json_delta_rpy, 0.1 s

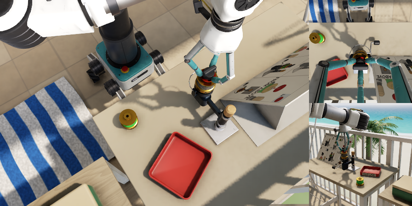R 575 -4 206, 0 0 -100, 55 83 0, 30, tips 0 -21 200, 19 11 200, -18 11 200. Camera 761 -292 796, -32 19 -93, 60 80 -4

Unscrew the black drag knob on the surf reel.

{"arm": {"grip": 0.00, "thumb": {"thumb_x": 0.0, "thumb_y": 13.5, "thumb_z": -5.6}, "index": {"index_x": -16.3, "index_y": -10.1, "index_z": -8.0}, "middle": {"middle_x": 16.1, "middle_y": -9.9, "middle_z": -7.9}}}
